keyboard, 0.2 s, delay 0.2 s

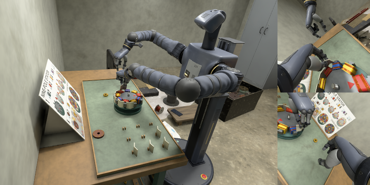R -84 453 1139, 0 100 -1, -73 0 -68, 20, tips 15 22 124, 15 72 126, 6 44 74, -10 40 66, -21 39 59. L -51 492 975, -17 96 24, 41 29 -87, 0, tips 15 -41 124, 24 -53 125, 7 -52 125, -10 -42 56, -22 -41 51. Base. Camera 628, 4 48 87, 100 -9 0

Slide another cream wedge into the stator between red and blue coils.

R> x1 L> f2 s1 k1
